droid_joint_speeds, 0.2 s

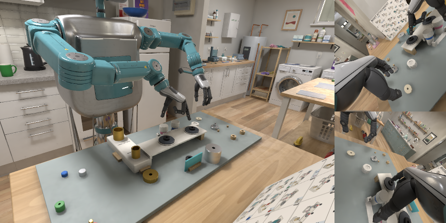R joints 79 5 -94 99 38 -71 69, 430 110 112, 2 2 -100, 84 53 3, 71, tips 15 -12 123, 16 106 124, 6 43 76. L joints 50 89 -66 129 51 -42 41, 397 342 122, 2 0 -100, -97 26 -2, 52, tips 15 -13 124, 24 -80 125, 6 -80 126. Torso joints 371. Base. Camera 898 -439 436, -63 67 -39, 71 70 5

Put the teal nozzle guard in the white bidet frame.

[0.04, 0.03, 0.07, -0.05, 0.04, -0.07, 0.04, 0.43, 0.000, 0.081, 0.010, 0.001, -0.051, 0.009, 0.000, 0.000, 0.000, 0.00, 0.00, 0.00, 0.00, 0.00, 0.00, 0.00, 0.46, 0.000, 0.000, 0.000, 0.000, 0.000, 0.000, 0.000, 0.000, 0.000, 0.000, 0.000, 0.000, 0.00]
